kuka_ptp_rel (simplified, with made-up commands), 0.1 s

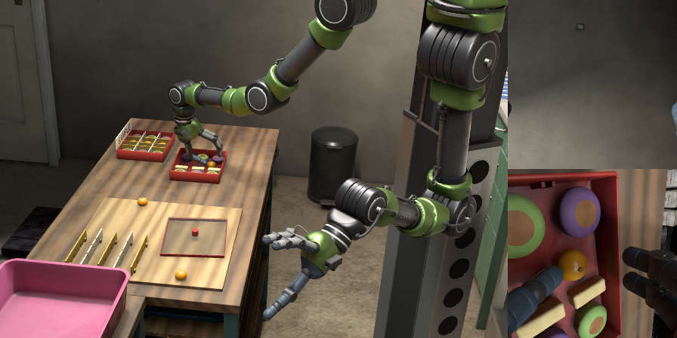R joints 61 32 51 0 -83 147, 276 -674 45, -57 31 -76, -67 36 64, 48, tips 0 -33 145, 12 32 146, -12 32 147. L joints 20 -15 135 0 -69 0, 531 383 334, 94 34 0, 0 0 -100, 126, tips 0 75 145, 12 -74 147, -12 -74 147. Torso joints 679. Base. Camera 946 1251 1023, -35 -82 -45, -92 38 3

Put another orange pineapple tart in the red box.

R: PTP_REL {A1 0.17, A2 -0.71, A3 1.16, A4 0.00, A5 -0.45, A6 -0.17}
